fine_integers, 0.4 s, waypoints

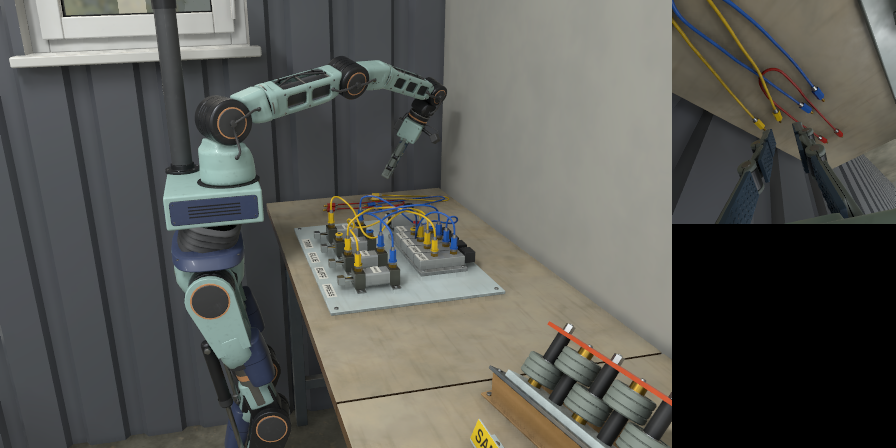R 544 365 959, -41 22 -88, -48 -88 1, 28. Base. Camera -7 -1468 1454, 19 92 -33, 98 -21 -3
54354,36451,95939,-28514,7280,7125,2847,0,0,0

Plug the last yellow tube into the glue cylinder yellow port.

50989,38960,87713,-28747,7053,6706,2847,-2,-8,-1
